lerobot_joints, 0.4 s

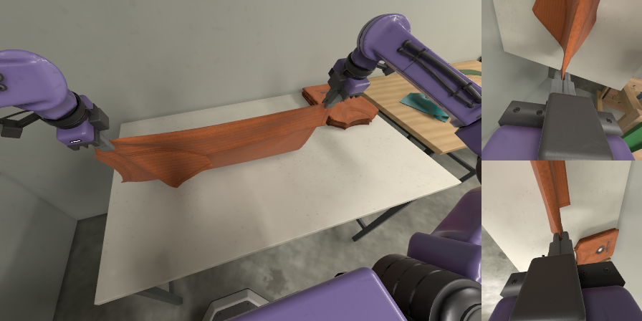R joints 124 75 75 94 -51 -108 -36, 538 -435 311, 33 0 -94, 94 0 33, 5. L joints 161 21 25 103 -24 -62 -38, 543 194 312, 33 0 -94, -94 0 -33, 5. Torso joints 736. Base. Head -17 50. Camera 124 -23 648, 62 -19 -76, -30 -96 0
{"right_j1.pos": 123.8, "right_j2.pos": 74.7, "right_j3.pos": 75.5, "right_j4.pos": 94.4, "right_j5.pos": -51.3, "right_j6.pos": -108.4, "right_j7.pos": -36.1, "right_grip.pos": 5, "left_j1.pos": 160.6, "left_j2.pos": 21.5, "left_j3.pos": 24.8, "left_j4.pos": 102.9, "left_j5.pos": -23.7, "left_j6.pos": -62.3, "left_j7.pos": -38.2, "left_grip.pos": 6, "t1.pos": 736.2, "forward.pos": 0.0, "left.pos": 0.0, "turn_left.pos": 0.0, "pan.pos": -17.3, "tilt.pos": 49.8}

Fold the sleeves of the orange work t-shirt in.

{"right_j1.pos": 129.0, "right_j2.pos": 72.4, "right_j3.pos": 77.1, "right_j4.pos": 91.2, "right_j5.pos": -47.6, "right_j6.pos": -113.3, "right_j7.pos": -34.4, "right_grip.pos": 7, "left_j1.pos": 165.7, "left_j2.pos": 21.9, "left_j3.pos": 26.0, "left_j4.pos": 100.3, "left_j5.pos": -20.7, "left_j6.pos": -67.3, "left_j7.pos": -38.1, "left_grip.pos": 7, "t1.pos": 736.6, "forward.pos": -0.1, "left.pos": 0.0, "turn_left.pos": 0.0, "pan.pos": -17.2, "tilt.pos": 49.9}
